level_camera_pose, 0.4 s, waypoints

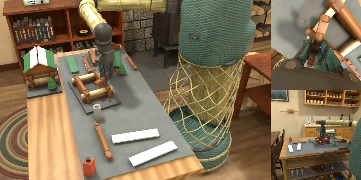R -149 729 1171, 1 100 -1, -78 1 62, 23. Base. Camera 851, 0 57 82, 100 1 0
R463682543501600499422501562023 B500500500

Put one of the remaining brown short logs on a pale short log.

R439682560500600500446501584013
